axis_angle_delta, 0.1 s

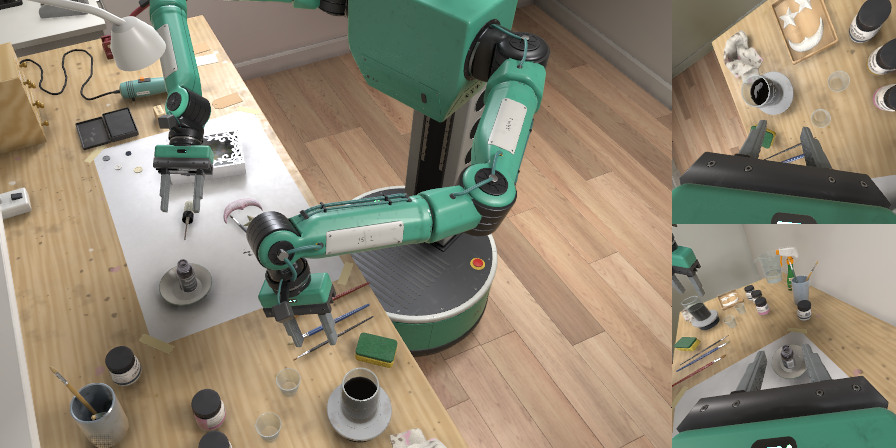R 728 -94 976, 67 57 -47, 65 -76 0, 52. L 772 313 978, -1 36 -93, 53 -78 -31, 50. Camera 1183 724 1915, -50 -44 -75, -66 75 0

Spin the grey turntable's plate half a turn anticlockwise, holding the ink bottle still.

right position: -0.1 -0.1 0.6; rotation: -0.31 0.38 0.87 0.1
left position: 0.0 0.0 0.0; rotation: 0.31 0.88 0.37 0.1
